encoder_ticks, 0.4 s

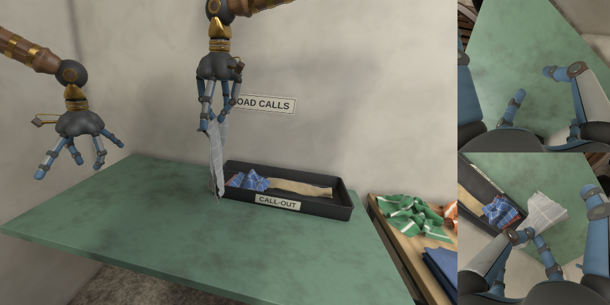R joints 24 98 -102 106 95 -77 -10, 615 9 333, 0 -1 -100, 0 100 -1, 0, tips 0 -9 180, 115 0 177, 0 10 180, -116 0 177. L joints 73 91 -123 117 75 -61 -49, 517 428 148, 0 0 -100, 11 99 0, 55, tips 0 37 179, 146 0 157, 0 -37 179, -146 0 157. Torso joints 478. Base. Camera -42 -196 485, 90 22 -36, 26 -96 6
2318,3165,890,3251,3125,1175,1940,0,0,-9,180,115,0,177,0,10,180,-116,0,177,2882,3088,653,3381,2899,1359,1496,55,0,37,179,146,0,157,0,-37,179,-146,0,157,478,0,0,2048

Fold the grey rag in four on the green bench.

2318,3166,890,3251,3125,1175,1940,0,0,5,172,115,0,177,0,-8,170,-115,0,177,2882,3088,653,3381,2899,1359,1496,55,0,37,179,147,0,157,0,-37,179,-146,0,158,478,0,0,2048
